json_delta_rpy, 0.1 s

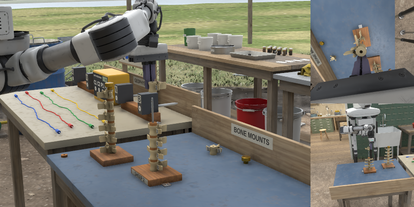R 651 -52 284, 1 -4 -100, -99 10 -1, 3. Base. Camera -126 -1349 546, 51 83 -21, 85 -53 -3

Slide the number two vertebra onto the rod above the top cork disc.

{"arm": {"position": {"x": -0.7, "y": 0.3, "z": -2.2}, "grip": 0.00}}
